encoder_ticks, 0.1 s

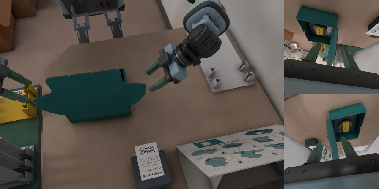R joints 125 41 -72 70 110 -91 -53, 624 -232 263, 7 50 -86, -100 8 -3, 51. L joints 124 32 -85 59 128 -81 -68, 645 152 221, -4 -67 -74, 100 -8 1, 57. Torso joints 359. Base. Camera 1015 36 799, -48 11 -87, 23 97 0
3466,2511,1227,2839,3295,1010,1448,51,3464,2414,1084,2722,3499,1128,1276,57,359,0,0,2048

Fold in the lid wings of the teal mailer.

3466,2511,1227,2841,3294,1011,1450,51,3454,2396,1097,2685,3504,1129,1252,57,359,0,0,2048
